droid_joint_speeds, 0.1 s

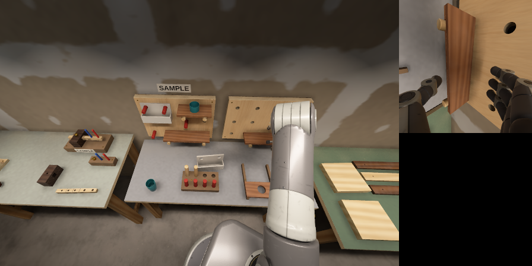R joints -21 59 -31 100 -43 -49 66, 787 57 245, 65 32 -69, 62 30 72, 106, tips 0 -66 176, 30 64 178, 0 64 178, -30 64 178. Torso joints 950. Base. Head 28 50. Camera 8 193 1045, 57 30 -77, 47 -88 0

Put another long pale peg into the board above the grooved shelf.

[0.00, 0.00, 0.00, 0.00, 0.00, 0.00, 0.00, 0.24, 0.000, -0.060, 0.020, 0.000, 0.130, 0.000, 0.000, 0.052, 0.011, 0.000, 0.090, -0.010, 0.000, 0.000, 0.000, 0.00, 0.00, 0.00]
